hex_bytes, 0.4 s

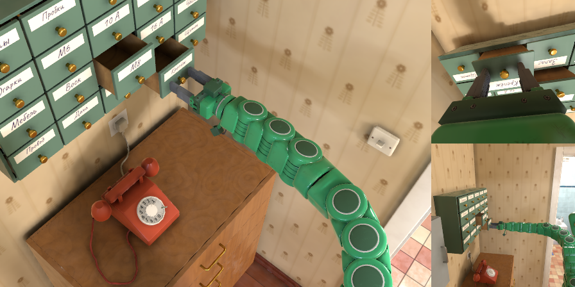R -45 910 876, -77 0 63, -63 0 -77, 60. Camera 2242, 3 80 60, 100 -4 0

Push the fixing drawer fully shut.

7F87EFA218008008005CA
